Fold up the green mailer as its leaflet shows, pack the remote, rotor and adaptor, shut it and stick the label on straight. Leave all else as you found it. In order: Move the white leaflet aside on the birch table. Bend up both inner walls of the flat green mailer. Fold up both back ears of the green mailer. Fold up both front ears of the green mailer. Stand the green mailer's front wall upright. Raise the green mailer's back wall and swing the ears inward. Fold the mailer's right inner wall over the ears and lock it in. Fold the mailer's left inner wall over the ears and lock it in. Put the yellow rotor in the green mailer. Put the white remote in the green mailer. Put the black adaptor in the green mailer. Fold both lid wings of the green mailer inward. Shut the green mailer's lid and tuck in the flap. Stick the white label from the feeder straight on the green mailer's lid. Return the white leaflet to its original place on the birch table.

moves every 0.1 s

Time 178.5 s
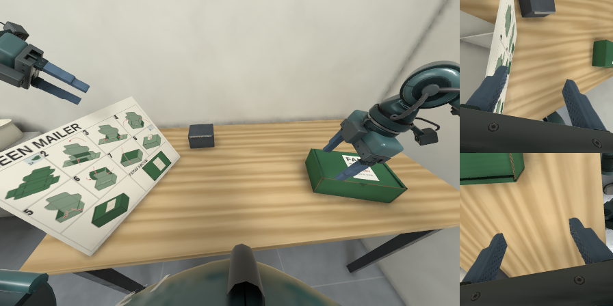C541 R567573322480596518495517402079e627518255 L403538350558575532581450470070e372530265 E504540

B498526506
B498523505
B498520504
B499517504
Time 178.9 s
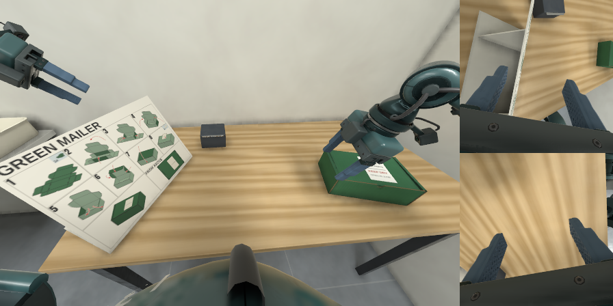C541 R567573322480596518495517402079e627518255 L403538350558575532581450470070e372530265 E504540

B499514503
B499511503
B499508502
B500505501
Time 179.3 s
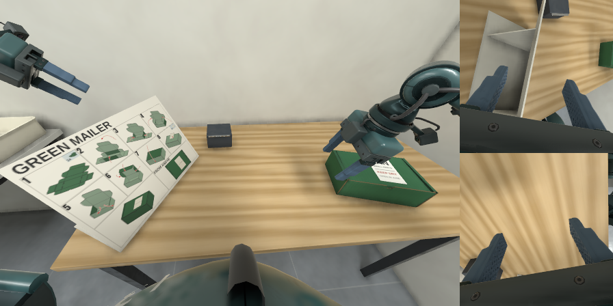C541 R567573322480596518496517402079e627518255 L403538350558575532581450470070e372530265 E504540

hold
hold
hold
hold
